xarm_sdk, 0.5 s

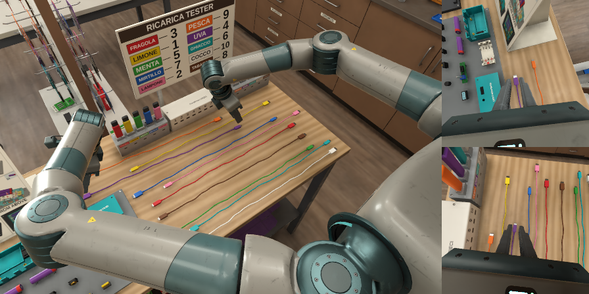R 668 -66 68, -2 -39 -92, -100 7 0, 19. L 703 511 67, 4 39 -92, 100 -9 0, 23. Base. Camera 92 415 876, 49 -35 -80, -57 -82 1
right.set_servo_cartesian([667.9, -65.7, 67.9, -179.9, -22.8, -93.8])
right.set_gripper_position(129)
left.set_servo_cartesian([702.5, 510.9, 67.0, 179.8, -23.1, 84.7])
left.set_gripper_position(154)
base.move(0.0, 0.0, 0.0)

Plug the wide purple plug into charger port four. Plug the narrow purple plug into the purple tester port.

right.set_servo_cartesian([668.4, -63.9, 15.8, -180.1, -22.9, -95.2])
left.set_servo_cartesian([704.6, 511.0, 15.6, 179.8, -23.0, 86.3])
base.move(0.1, 0.1, 0.0)
